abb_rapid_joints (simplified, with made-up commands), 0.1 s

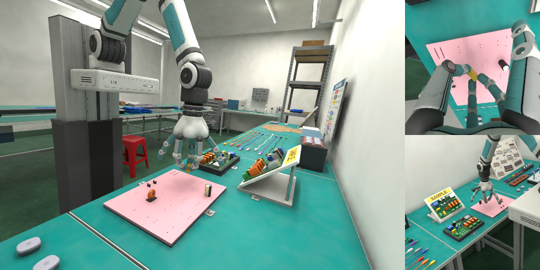R joints 10 47 103 -1 30 55, 574 -88 67, 0 -1 -100, 44 -90 0, 22, tips 0 -19 146, 98 -32 140, 11 15 146, -12 15 146, -98 -32 140. Torso joints 781. Base. Camera 850 -522 275, -47 86 -22, 86 50 9
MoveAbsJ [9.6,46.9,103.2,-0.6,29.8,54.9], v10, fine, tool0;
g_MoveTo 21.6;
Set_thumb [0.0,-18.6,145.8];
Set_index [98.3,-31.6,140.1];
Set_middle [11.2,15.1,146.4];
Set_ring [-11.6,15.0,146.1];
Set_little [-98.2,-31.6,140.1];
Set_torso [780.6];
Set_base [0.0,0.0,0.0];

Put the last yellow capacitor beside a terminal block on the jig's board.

MoveAbsJ [4.3,45.2,107.0,0.0,27.4,49.8], v300, fine, tool0;
g_MoveTo 6.5;
Set_thumb [0.0,-16.0,144.7];
Set_index [98.4,-32.6,140.1];
Set_middle [8.6,13.1,145.2];
Set_ring [-8.6,13.0,145.1];
Set_little [-98.4,-32.2,139.7];
